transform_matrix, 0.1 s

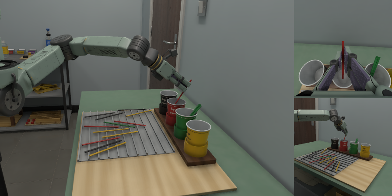R 873 94 193, 80 5 -60, 7 -100 0, 6. Base. Camera 539 -737 455, 20 92 -35, 98 -20 4
matrix: 0.600 0.066 0.797 0.873 0.043 -0.998 0.051 0.094 0.799 0.004 -0.602 0.193; gripper: 0.006
base: 0.000 0.000 0.000

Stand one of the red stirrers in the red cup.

matrix: 0.495 0.127 0.859 0.858 0.062 -0.992 0.111 0.094 0.866 -0.002 -0.499 0.159; gripper: 0.008
